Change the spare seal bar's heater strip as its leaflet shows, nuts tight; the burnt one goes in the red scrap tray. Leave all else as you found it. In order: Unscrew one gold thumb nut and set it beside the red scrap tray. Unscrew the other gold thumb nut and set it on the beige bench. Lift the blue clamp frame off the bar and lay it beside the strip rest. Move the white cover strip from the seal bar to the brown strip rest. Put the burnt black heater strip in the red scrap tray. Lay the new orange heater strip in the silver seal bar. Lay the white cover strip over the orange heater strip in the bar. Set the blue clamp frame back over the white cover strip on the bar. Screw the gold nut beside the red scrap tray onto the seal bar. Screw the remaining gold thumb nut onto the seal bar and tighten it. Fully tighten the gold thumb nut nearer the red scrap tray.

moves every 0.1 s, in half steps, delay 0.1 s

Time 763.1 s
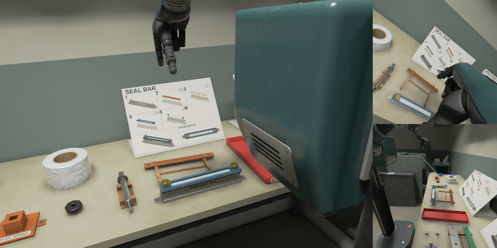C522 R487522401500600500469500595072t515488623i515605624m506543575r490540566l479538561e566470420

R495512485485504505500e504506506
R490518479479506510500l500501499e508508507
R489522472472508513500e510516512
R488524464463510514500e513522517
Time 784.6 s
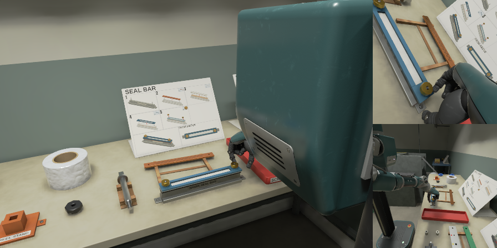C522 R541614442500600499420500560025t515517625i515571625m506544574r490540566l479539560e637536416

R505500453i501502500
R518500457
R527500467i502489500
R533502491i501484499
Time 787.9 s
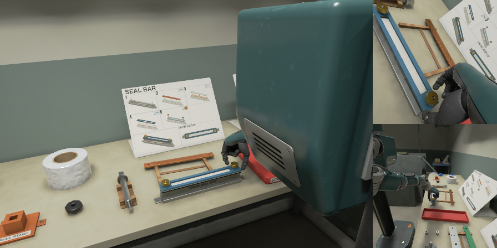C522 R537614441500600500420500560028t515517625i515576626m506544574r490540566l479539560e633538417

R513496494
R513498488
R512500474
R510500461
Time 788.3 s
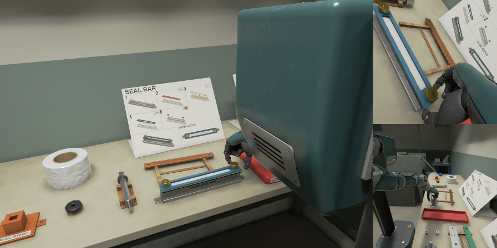C522 R539613440500600500420500560028t515517625i515577626m506544574r490540566l479539560e635537416

R518500457
R527500467i501489499e525490484
R532502493i501484499e524482487
R531502520i499481499
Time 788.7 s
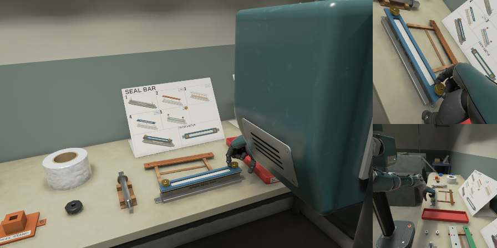C522 R541613433500600500420500560034t515517625i517589626m506544574r490540566l479539560e639537413

R520502544i497485498
R506504558i495492498
R482502544i497502500
R468500523i499505501
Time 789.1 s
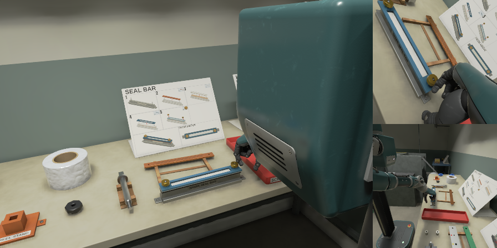C522 R546613441500600500420500560024t515517625i515568624m506544574r490540566l479539560e639535414

R469496497i500508502
R478496477i500507501
R493498461
R504500455i500501500
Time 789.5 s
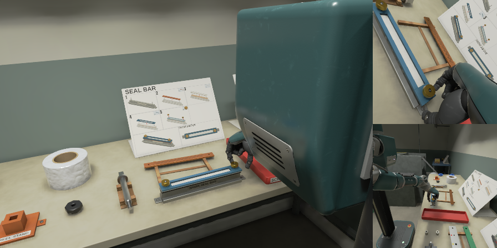C522 R540613441501600500420501560027t515517625i515575625m506544574r490540566l479539560e636536416

R516500457
R527500467i502489500
R533502491i502484500
R532504518i500480499
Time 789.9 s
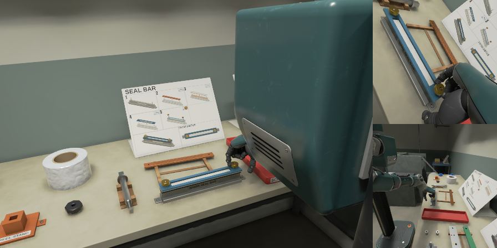C522 R541613433500600500420500560035t515517625i516590626m506544574r490540566l479539560e639538413

R521502542i498483499
R508504558i496487498e491484514
R491504554i496499500
R471502528i497505501
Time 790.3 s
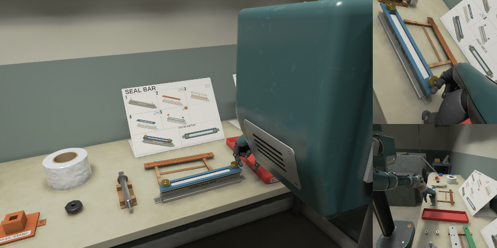C522 R546613439500600500420500560022t515517625i517564624m506544574r490540566l479539560e641535413

R468498499i498508501
R477496477i499508501
R491498467i500507501
R502498467
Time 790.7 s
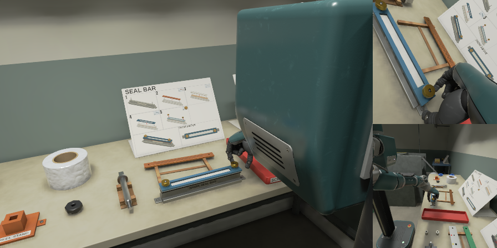C522 R540613441500600500420501560027t515517625i515574625m506544574r490540566l479539560e636536416

R505500468i501499500
R508500471i502494499
R513502477i502489499
R518502485i501487499
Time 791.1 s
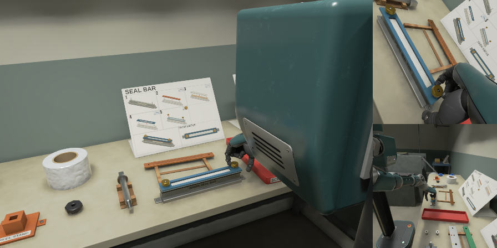C522 R540613435500600500420500560032t515517625i516585626m506544574r490540566l479539560e638538414

R520502497i499487499
R521502508i499492499
R518502515i498497500
R511500517i498502501
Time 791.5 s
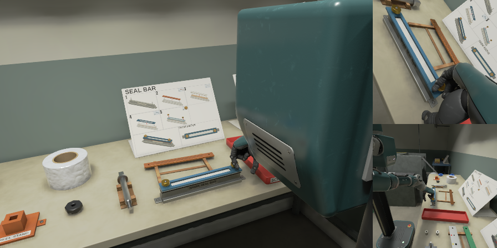C522 R544613434500600500420500560024t515517625i516569624m506544574r490540566l479539560e641536412

R504500518i498505501
R501500522i498507501
R496500522i498510501
R491500520i499512501
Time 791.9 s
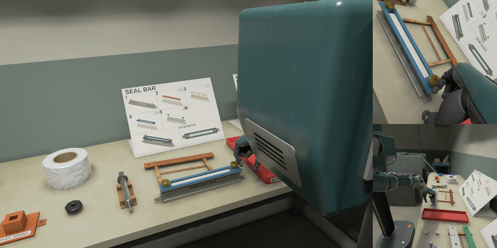C522 R546613437500600500420500560023t515517625i515566624m506543574r490540566l479539560e641535412

R484500513i500511501
R485500507i500507500
R487498502i500503500
R487498495i501498500
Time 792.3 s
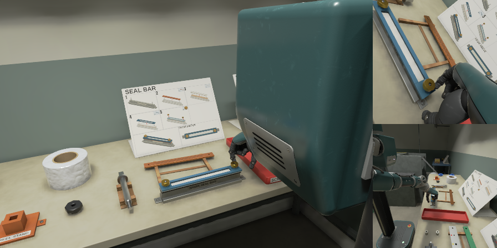C522 R543613441500600500420501560029t515517625i514579625m506544574r490540566l479539560e638536414

R487498489i501496500e491500507
R489500483
R490498479i500497500
R496500475i500496500
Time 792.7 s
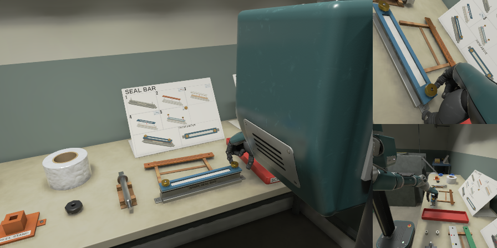C522 R540613440500600500420500560030t515517625i515580625m506544574r490540566l479539560e636536416

R503500474i501494500
R510500474i501491500
R514502480i501488500
R519502490i500487499
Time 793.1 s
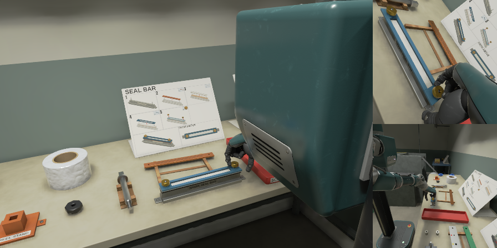C522 R540612435500600500420500560032t515517625i516584626m506544574r490540566l479539560e637537415

R522502499i499490499
R519502507i498496499
R513502511i498502500
R510500514i498504500
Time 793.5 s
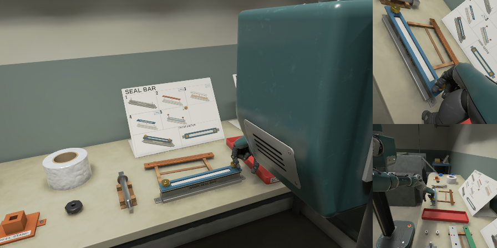C522 R544613434500600500420500560024t515517625i516568625m506544574r490540566l479539560e640537412

R505500517i499506500
R501500520i499508501
R494500521i499510501
R489500517i499512501
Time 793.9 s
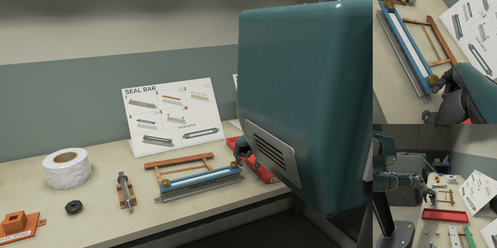C522 R546613438500600500420500560023t515517625i515567624m506544574r490540566l479539560e641535412

R485500512i499511501
R485500507
R485498501i501501501
R485498494i501497500
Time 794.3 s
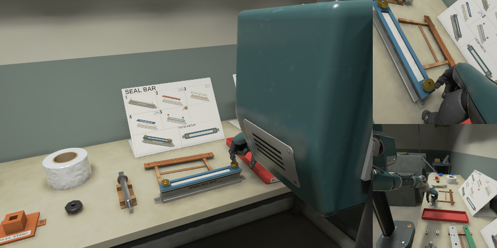C522 R543613441500600500420501560030t515517625i514581625m506544574r490540566l479539560e638536414

R487498489i501496500
R486500486
R478502496i500497500e485500512
R472502507
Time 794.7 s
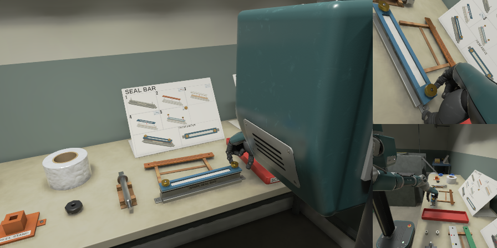C522 R540613440500600500420500560029t515517625i515579626m506544574r490540566l479539560e636537415

R479500510
hold
R499500497
hold
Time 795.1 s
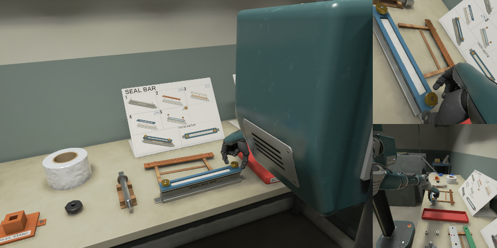C522 R536613442500600500420501560028t515517625i515576626m506544574r490540566l479539560e633537418

R499498496
R504498495
R512498491
R517498487
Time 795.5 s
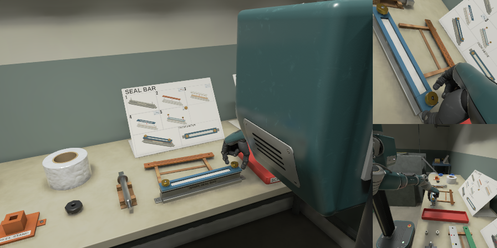C522 R537613441500600500420500560028t515517625i515576626m506544574r490540566l479539560e633537418

R518498485
R511500483
R502500477
R503500474i501494499
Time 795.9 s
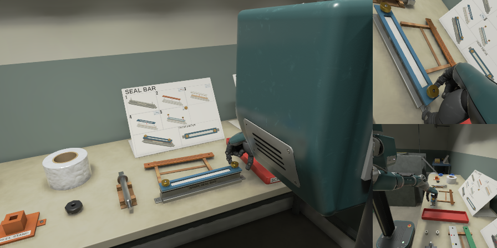C522 R540613439500600500420500560031t515517625i514581626m506544574r490540566l479539560e636537415

R507500475i501491499
R514502480i501488499
R518502485i500486499
R520502497i500485499
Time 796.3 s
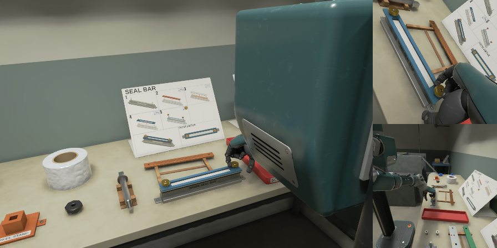C522 R540613434500600500420500560032t515517625i516584625m506544574r490540566l479539560e638537414

R519502507i499492499
R514500514i498498500
R508500514i498502500
R503500516i498504501
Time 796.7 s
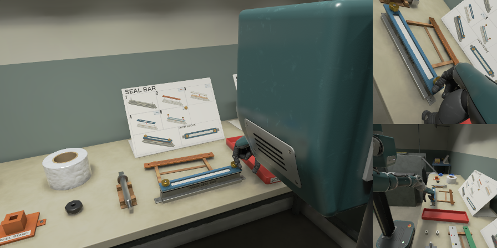C522 R545613435500600500420500560024t515517625i516568624m506544574r490540566l479539560e641536412

R500500517i499507501
R495500519i499509502
R489500517i499511501
R485500512i500510501
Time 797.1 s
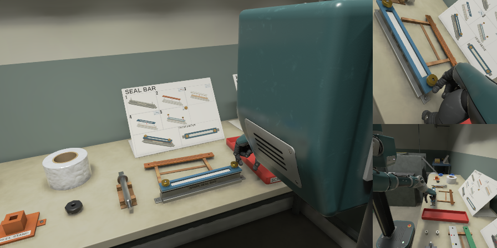C522 R545613439500600500420500561026t515517625i514572625m506544574r490540566l479539560e640535413

R485500507i500506500
R485498501
R485498494i501498500
R487498489
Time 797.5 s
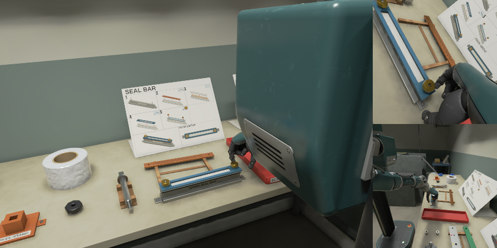C522 R542613441500600500420500560030t515517625i514580626m506544574r490540566l479539560e637536415

R489500483
R491500478i500497500e497502501
R496500475e500498500
R503500475i501493500
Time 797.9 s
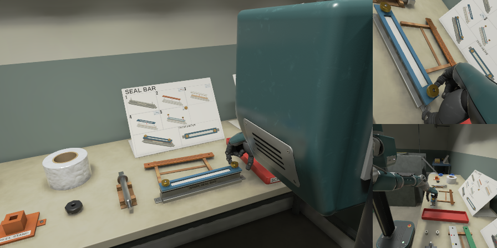C522 R540613439500600500420500560031t515517625i515582626m506544574r490540566l479539560e636537415

R509500476i501490499
R514500480i501488499
R519502488i500487499
R522502498i499489499
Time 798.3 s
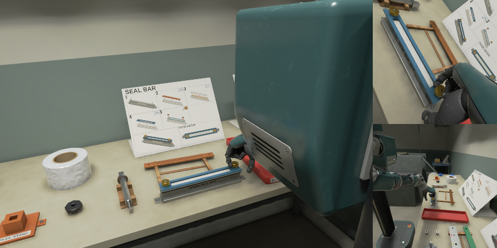C522 R540613434500600500420500560030t515517625i517580626m506544574r490540566l479539560e638537414

R519502507i498496499
R513500511i498501500
R508500514i498503500
R505500517i498506501
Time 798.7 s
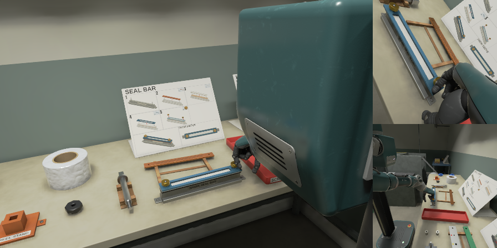C522 R544613434500600500420500560024t515517625i516568624m506543574r490540566l479539560e641536412

R501500520i498508501
R495500519i499510501
R489500517i499511501
R485500512i500509501
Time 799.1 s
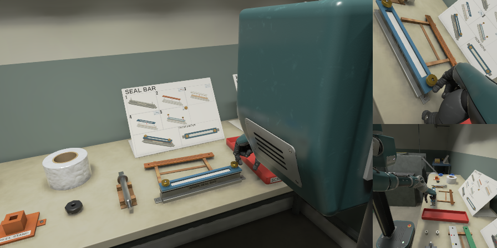C522 R546613439500600500420500561025t515517625i514571625m506544574r490540566l479539560e640535413

R485498507
R485498501i501501500
R485500494i501497500
R487500489
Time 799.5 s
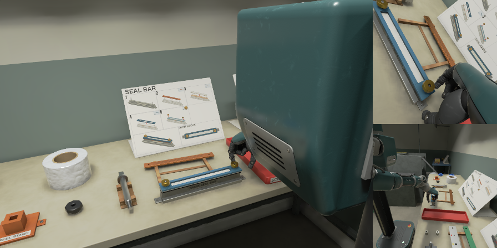C522 R542613441500600500420500560029t515517625i515579625m506544574r490540566l479539560e637536415

R489498483
R493498478i500497500
R496500475
R503500474i501493500
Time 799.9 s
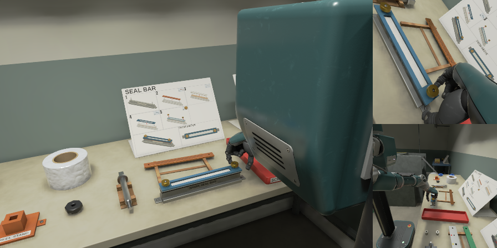C522 R540613438500600500420500560031t515517625i514582626m506544574r490540566l479539560e637537415

R507500475i501490499
R514502480i501488499
R520502486i500487499
R522502498i499490499
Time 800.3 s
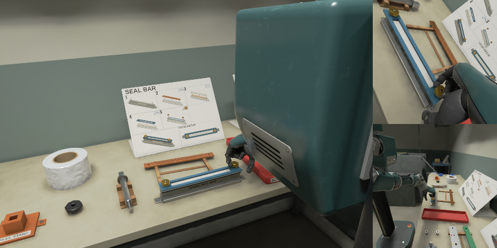C522 R540613434500600500420500560030t515517625i516579626m506544574r490540566l479539560e638538414

R521502508
R514500514i498500500
R507498515i499503500
R503500516i499506501
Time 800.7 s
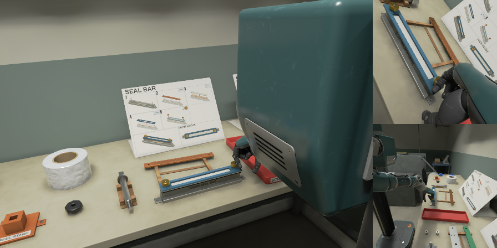C522 R545613435500600500420500560023t515517625i516567624m506543574r490540566l479539560e641536412

R499500519i499508501e498490506
R495500519i499510502e495490509
R489500517i499511501
R486500510i499509501
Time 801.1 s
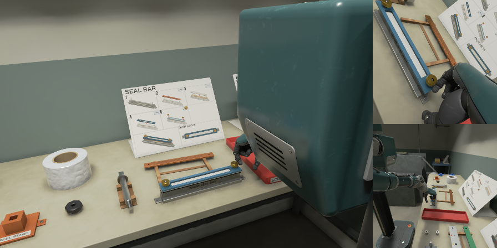C522 R546613439500600500420500561025t515517625i515571625m506544574r490540566l479539560e640535413

R485498507i500506500
R485500501
R485500494i501498500
R487500489i501496500
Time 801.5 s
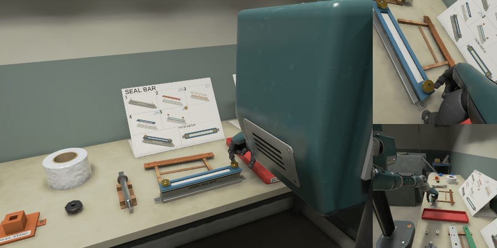C522 R542613441500600500420500560030t515517625i514580626m506544574r490540566l479539560e638535415

R488498487
R478500496
R470502506i500497500
R478502507
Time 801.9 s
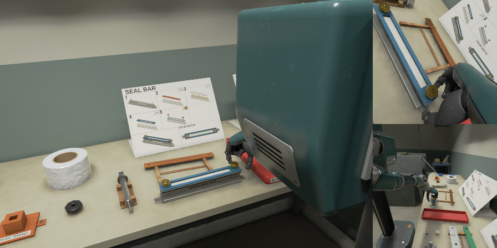C522 R539613440500600500420500560029t515517625i515578626m506544574r490540566l479539560e635537416

hold
hold
hold
Rt500503500i500496500
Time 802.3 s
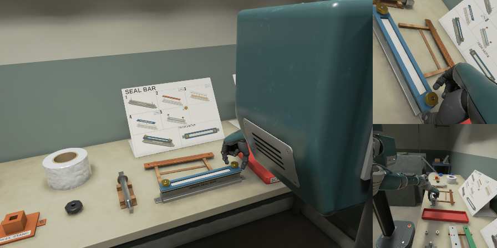C522 R536613441500600500420500560028t515517625i515576626m506544574r490540566l479539560e633538418

Rt500505500i500494500
Rt500505500i500494500
Rt500505500i500494500
Rt500505500i500494500
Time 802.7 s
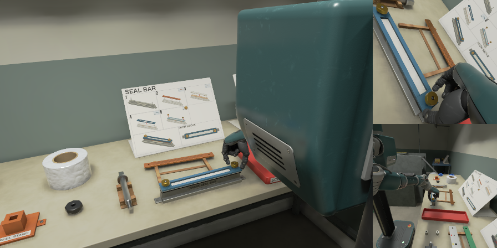C522 R536613441500600500420500560022t515521625i515571626m506543574r490540566l479539560e633538418

Rt500505500i500494500
Rt500505500i500493500
Rt500505500i501493500
Rt500505499i500498499
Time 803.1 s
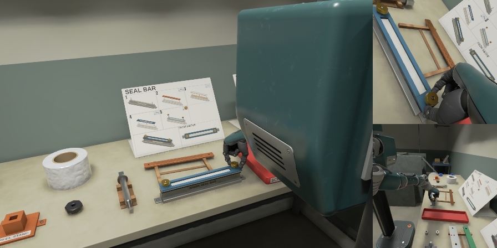C522 R536613441500600500420500560013t515526625i515565626m506543574r490540566l479539560e633538418

Ri501493498
Rt501511497i502487496m500500498r500500498l500500498
Rt501516495i503481494m500500497r500500497
R499498497t501517495i503480494m500500497l500500497
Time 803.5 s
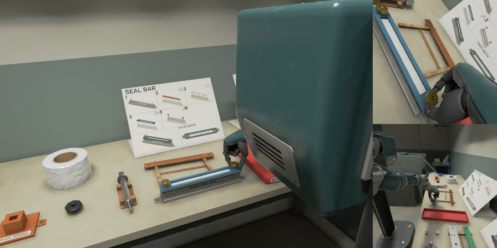C522 R536613441500600500420500560011t515528625i515564626m506544574r490540566l479539559e633538418

R499496497i503480493m500500497r500500497
R499492497t502514496i502483495m500500497r500500497l501501498
R501490498t501509498i501488497m500500497r500500497l501501498
R501490498t502508498i501490497m500500497r500500497l500501498
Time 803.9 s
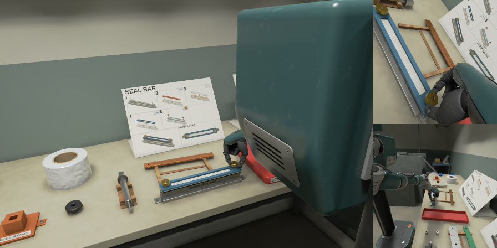C522 R536613441500600500420500560010t515528624i516563626m506544570r490540562l479540556e633537418

R499494497m500500497r500500497l500500498
Rm500500497l500500498
Rt500509498m500500497r500501498l500500498
Rm500500497l500501498
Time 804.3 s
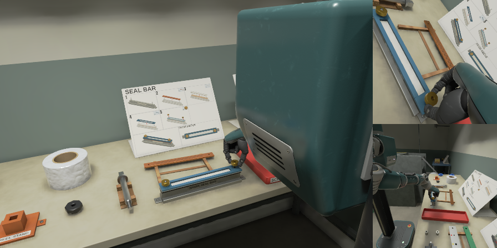C522 R536612442500600500420500560011t516528624i515563626m506544566r491540559l479540553e633537418

R499496497m500501498r499501498
R499490497r499501499
R501480498
R502472501
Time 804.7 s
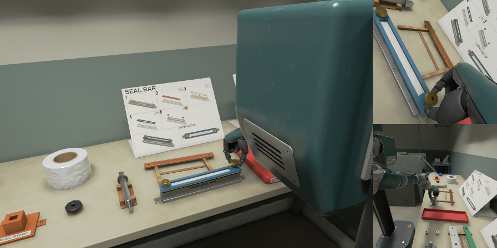C522 R536610442500600500420500560011t515528624i515563626m507545563r490541557l478541552e634536418

R504470508500504500500t501509498r500502499
R511480534500514500500
R522494557500526500500e504490499
R528504570500532500500e502494501
